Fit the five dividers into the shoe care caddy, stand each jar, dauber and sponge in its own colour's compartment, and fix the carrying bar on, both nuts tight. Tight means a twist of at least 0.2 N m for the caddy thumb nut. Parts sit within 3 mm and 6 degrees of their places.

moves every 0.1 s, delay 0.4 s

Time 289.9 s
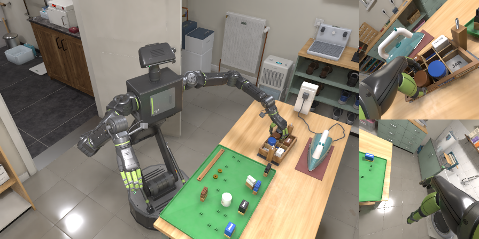C540 R456722433500600500543500410096t515488623i521606624m504606625r487607622l472604602e398726481 L647794571500600500422500563051t515487625i524420625m506420625r490460559l478459554e585739650

L499487500r500500502l500500502
L499475500r500500502l500500501
L498462501r500500502e501490501
L498455501e502489499
L498458501e503492496
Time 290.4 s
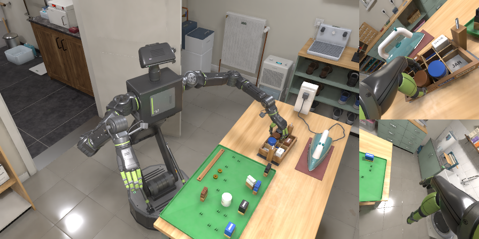C540 R456722433500600500543500410096t515488623i521606624m504606625r487607622l472604602e398726481 L647793571500600501422500563051t515487625i524420625m506420625r490460564l479461559e585739650

L498468501
L499482501
hold
L499499500
hold
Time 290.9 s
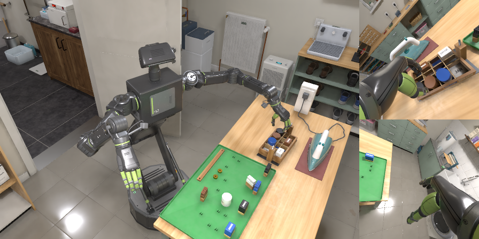C540 R456722433500600500543500410096t515488623i521606624m504606625r487607622l472604602e398726481 L647775571500600500422500563051t515487625i524420625m506420625r490460566l479461559e585734650

hold
B502494494
B506484484
B511473472
B515463462
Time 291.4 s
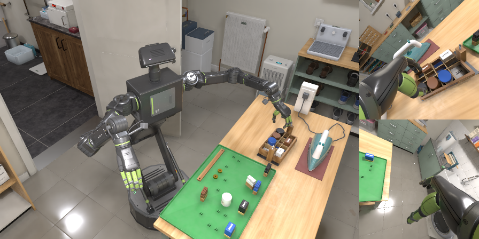C540 R456722433500600500543500410096t515488623i521606624m504606625r487607622l472604602e398726481 L647770571500600500422500563051t515487625i524420625m506420625r490460566l479461559e586734649

B517454454
B519447447
L499498502500500500500 B521443442
B521440440
B521440440
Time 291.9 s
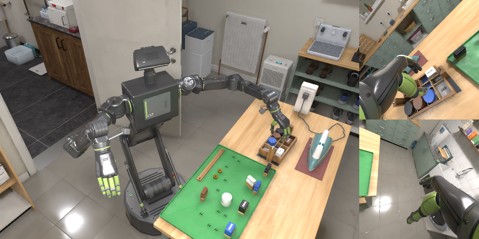C540 R432722422499600500534500406096t515488623i521606624m504606625r487607622l472604602e382726477 L636770542500600500429500570051t515487625i524420625m506420625r490460566l479461559e583734629

B521443442
B519447446
B517453453
B514461461
B511471471
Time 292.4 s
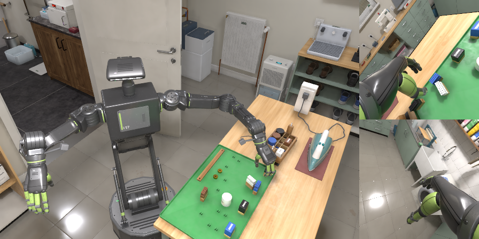C540 R366722405500600500510500401096t515488623i521606624m504606625r487607622l472604602e328726471 L594770471500600501448500586051t515487625i524420625m506420625r490460566l479461559e562734566

B507482481
hold
hold
hold
hold
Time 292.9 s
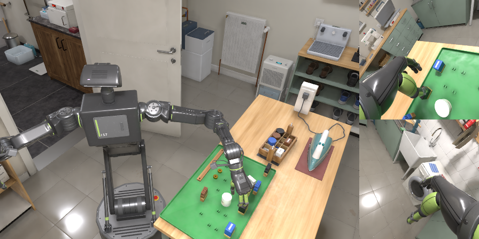C540 R328723403500600500497500400096t515488623i521606624m504606625r487607622l472604602e300726474 L562770438501600501460500592051t515487625i524420625m506420625r490460566l479461559e544734536

hold
hold
hold
hold
hold
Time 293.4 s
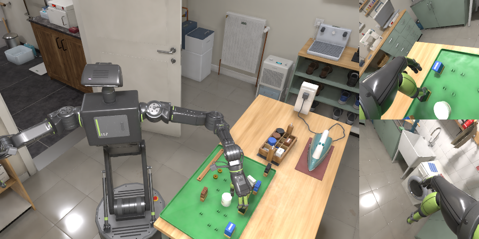C540 R330722404500600500497500400096t515488623i521606624m504606625r487607622l472604602e300726474 L564771438500600500460500592051t515487625i524420625m506420625r490460566l479461559e545734536

hold
L497504494500494500500t500495500i500505500m500505500
L495510488500488500500i500502500m500502500r500500499
L494512484500486500500i500503500m500503500r500499500
L494512484500485500500t501495499i500503499m500503499r500500499
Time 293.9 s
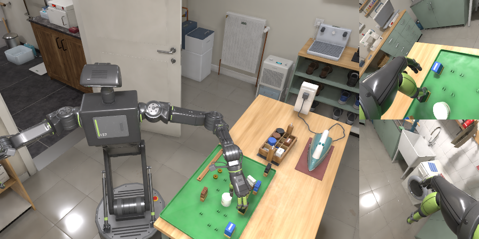C540 R330722404500600500497500400096t515488623i521606624m504606625r487607622l472604602e300726474 L564770438500600500460500592051t515487625i524420625m506420625r490460566l479461559e544734536

L494513484500484500500t500500499i500501500m500501500r500500501
L495514485500484500500t500501500
L494514485500485500500
L494513484500485500500
L495512485500486499500i500501500
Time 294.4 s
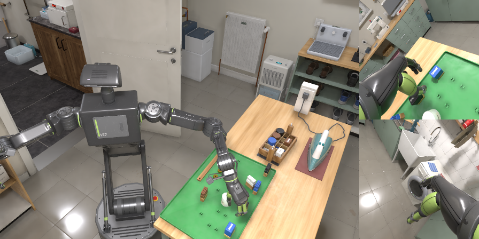C540 R330722403500600500497500400096t515488623i521606624m504606625r487607622l472604602e300726474 L561777429499600501438499578040t515480624i524425625m506425625r490460566l479461559e542739525

L495510487500487499500
L497506493500492500500
hold
hold
hold
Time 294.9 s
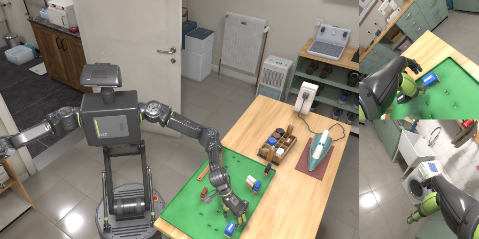C540 R330722403500600500497500400096t515488623i521606624m504606625r487607622l472604602e300726474 L558784421500600501420499560043t515482624i524424625m506424625r490460566l479461559e538744515

hold
hold
L500509501
L502518501t500494500i500506500m500506500
L502521501500501499500t500498500i500501500m500501500
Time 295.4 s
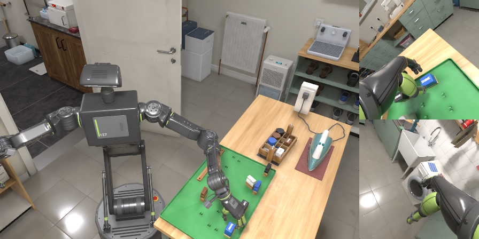C540 R330722404500600500497500400096t515488623i521606624m504606625r487607622l472604602e300726474 L558785420500600501417499556043t515482624i524425625m506424625r490460566l479461559e536745512

L501518501t500494499i499503499m500503499r500500498l500500499
L500510502t500496500i500505500m500505500r500500499l501500500
L499502501t500496500i500504500m500504500l500500501
Lt500501500i500504500m500504500r500500501l500500501
Lt500499500i500501500m499500500
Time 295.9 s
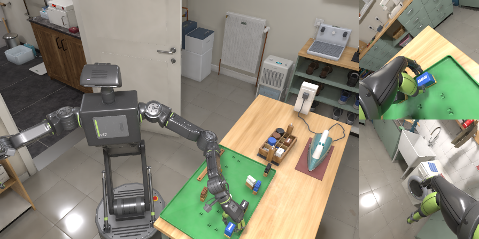C540 R330722403500600500497500400096t515488623i521606624m504606625r487607622l472604602e300726474 L559794420500600501418500557036t515478624i524428625m506427625r490460566l479461559e535748512

Lt500494499i500502500m500502500r500500499l500500499
Lt501488498i499504499m500504499r500500497l501500497
Lt501486497i499506499m500506498
Lt501488497r500500497l501499497
L500497501t501487497i499507498m500507498r500500497l501500497
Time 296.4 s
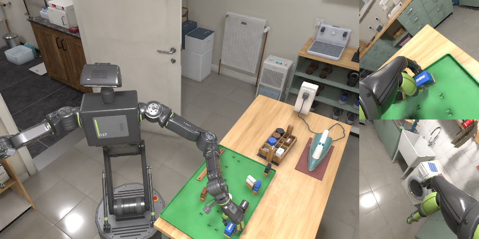C540 R329722403500600500497500400096t515488623i521606624m504606625r487607622l472604602e300726474 L559795420500600501418500557031t515477624i524431625m506431625r490460566l479461560e535748512

L500488501r500500497l500500498
L500477501r500500497l500500498
L499464502r500500497l500500498
L499454502e503482496
L499448501r500499498l500499498
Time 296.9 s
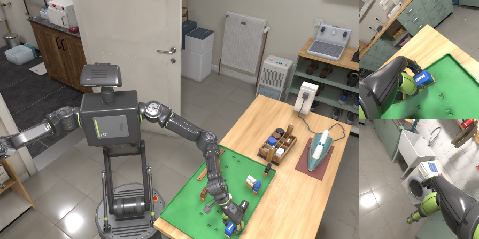C540 R330722403500600500497500400096t515488623i521606624m504606625r487607622l472604602e300726474 L559793420500600501418500557028t515475624i523432625m507432625r490460561l479461555e535748512

L499447501
L499452501
L500461501r499499499l500499499
L499478501
hold
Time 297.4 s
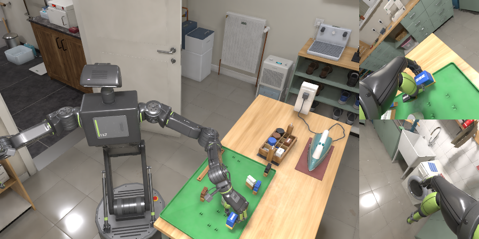C540 R329722404500600500497500400096t515488623i521606624m504606625r487607622l472604602e300726474 L559772420501600500418500557028t515475624i523432625m507432625r491460558l479460552e537741511

Li500506499r500498499l500499500
hold
hold
L500498502
B499503503
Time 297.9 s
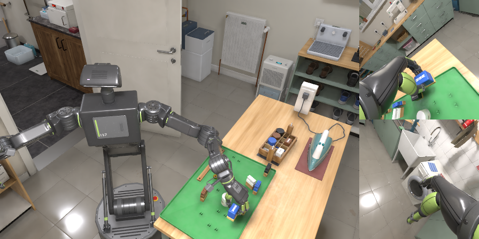C540 R329722403500600500497500400096t515488623i521606624m504606625r487607622l472604602e300726474 L558758420501600501418500557028t515475624i523432625m507432625r490458556l478459551e536735507

B496511513
L501499502499500501500 B491522527
B486533541
B483542552
L505501504 B480549560
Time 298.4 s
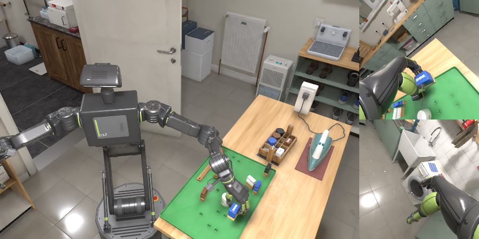C540 R332723402500600501498501400096t515488623i521606624m504606625r487607622l472604602e303726473 L561758423501600501417500556028t515475624i524432625m507432625r490457556l478458551e538735511

B477553566
B476555568
B477553566
B478549561
B481544554
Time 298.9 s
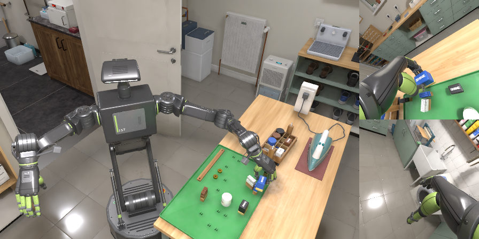C540 R387722405500600500519500402096t515488623i521606624m504606625r487607622l472604602e342726467 L606759472500600500407500537028t515475624i524432625m507432625r490457556l478458551e564735553

B485536544
B490525532
Lt502487497 B494514518
hold
hold
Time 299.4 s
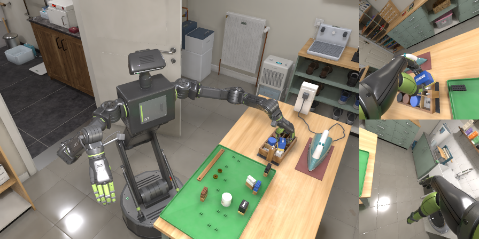C540 R442722420499600500540500408096t515488623i521606624m504606625r487607622l472604602e384726470 L641759533500600500401500516028t515475624i524432625m507432625r490457556l478458551e582735602

hold
hold
hold
hold
hold
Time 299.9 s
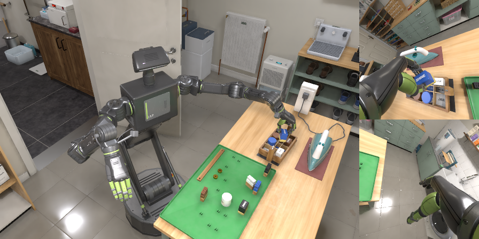C540 R447723421500600501543501410096t515488623i521606624m504606625r487607622l472604602e390726471 L643758540500600500401500513028t516475624i524432625m507432625r490457556l478458551e584735609

hold
hold
L503505503500506500500
L508512507500513499500
L510516509500516499500
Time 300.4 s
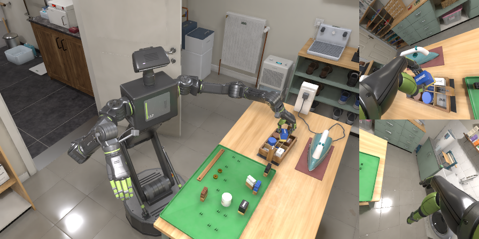C540 R448722422500600500543500410096t515488623i521606624m504606625r487607622l472604602e390726471 L644758542500600500401500513028t516475624i524432625m507432625r490457556l478458551e584735609

L510516509499517500500
L509516508499517500500
L509517507500516499500
L509520507500516499500
L509522507499516499500
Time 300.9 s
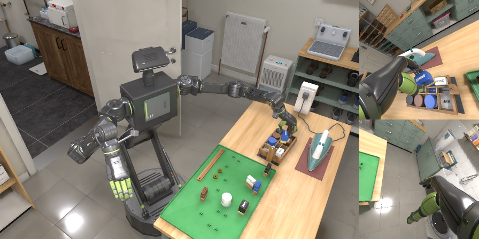C540 R448722422500600500543500410096t515488623i521606624m504606625r487607622l472604602e390726471 L648765544500600500406500535028t516475624i524432625m507432625r490457556l478458551e583738615

L507524506499512499500
L504523504500507500500
L501513502500503500500
hold
hold
